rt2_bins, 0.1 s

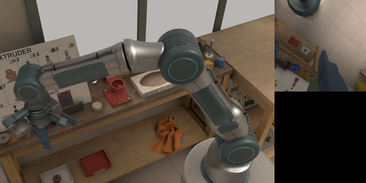R 456 412 241, 0 0 -100, 0 100 0, 90. Base. Camera -134 720 1049, 45 -56 -69, -77 -64 2

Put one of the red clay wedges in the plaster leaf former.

0 127 128 128 128 128 128 0 130 127 128
